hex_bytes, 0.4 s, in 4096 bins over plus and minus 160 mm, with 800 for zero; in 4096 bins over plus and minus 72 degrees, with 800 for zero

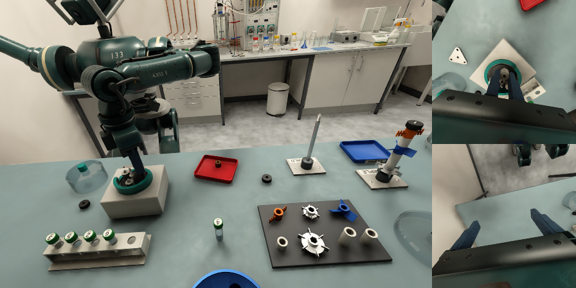R -806 120 543, 0 100 0, 100 0 3, 110. L -218 311 367, 1 100 1, 56 0 -83, 18. Base. Camera 1203, -4 57 82, 100 7 0

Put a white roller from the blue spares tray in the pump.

8008008008008008000008028058CC800800800E27800800800
